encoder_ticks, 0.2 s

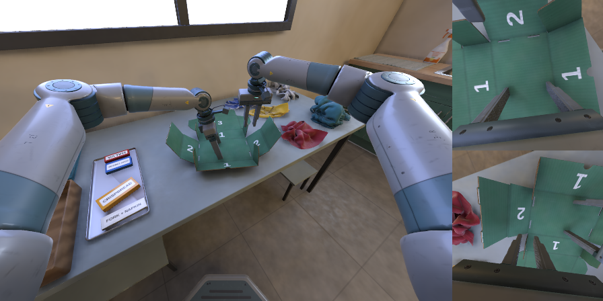R joints 99 21 -94 74 -88 86 -133, 745 -112 113, 15 2 -99, -10 99 0, 32. L joints 98 22 -106 85 -76 64 -24, 672 34 17, 3 -24 -97, -99 -11 0, 100. Torso joints 575. Base. Head 0 43. Camera 135 -1 506, 73 0 -68, 0 -100 0
3175,2290,983,2894,1046,3027,537,32,3160,2299,841,3019,1185,2781,1776,100,575,0,0,2048,2049,2536

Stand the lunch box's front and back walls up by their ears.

3148,2217,983,2708,1010,2976,429,32,3149,2298,834,3019,1176,2773,1768,100,574,0,0,2048,2048,2537
